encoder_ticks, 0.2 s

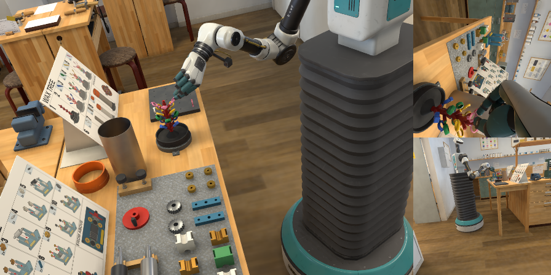R joints 3 23 126 31 -63 -69, 509 -278 1030, 75 -33 -58, 41 91 0, 0, tips 15 37 124, 16 56 125, 7 44 74, -10 40 66, -21 39 59. Torso joints 413. Base. Camera 911 726 1657, -34 -72 -60, -83 53 -16
2082,2312,3486,2398,1329,1263,0,15,37,124,16,56,125,7,44,74,-10,40,66,-21,39,59,413,0,0,2048

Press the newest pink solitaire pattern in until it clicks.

2085,2311,3470,2402,1340,1254,0,15,41,124,17,52,125,6,43,74,-10,40,66,-21,39,59,413,0,0,2048
